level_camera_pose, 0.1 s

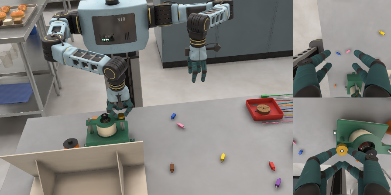R -151 734 969, -4 99 16, -98 0 -19, 20, tips 18 -18 131, 19 18 131, -19 5 127, -19 -5 127. L 165 649 1081, 0 100 0, 8 0 -100, 54, tips 19 35 131, 19 -35 131, -19 -35 131, -19 34 131. Base. Camera 885, -3 57 82, 100 6 0
R462684492496599516402500481020t500500500i500500500m500500500r500500500 L541662520500600500508500400054t500500500i500500500m500500500r500500500 B500500500

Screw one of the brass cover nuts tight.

R465683491508598516410500544005t501521491i500471485m500483490r500516491 Lt500499500
